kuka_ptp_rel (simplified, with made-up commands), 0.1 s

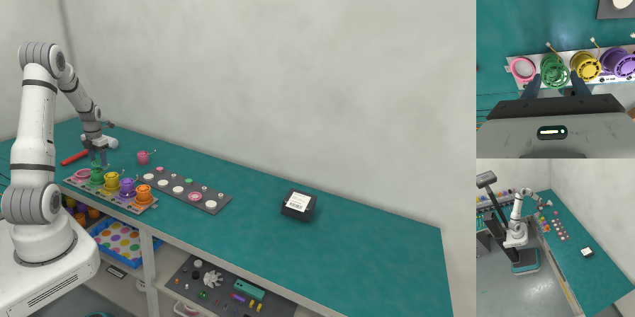R joints -47 29 111 0 40 33, 400 359 116, 0 -1 -100, 24 -97 1, 60. Torso joints 499. Base. Camera -89 -823 807, 68 55 -48, 66 -75 7

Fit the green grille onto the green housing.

PTP_REL {A1 -0.30, A2 0.73, A3 0.26, A4 0.00, A5 -0.98, A6 0.30}
GRIP(49.6)
